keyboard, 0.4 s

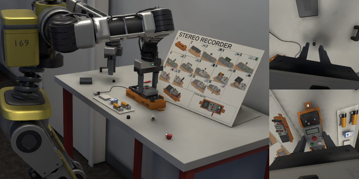R 75 553 1608, 0 100 1, -84 0 -55, 55. L -80 562 1853, 1 100 0, 20 0 98, 33. Base. Camera 615, 1 33 94, 100 -4 0

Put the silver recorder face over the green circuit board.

R> f8 s1 x9
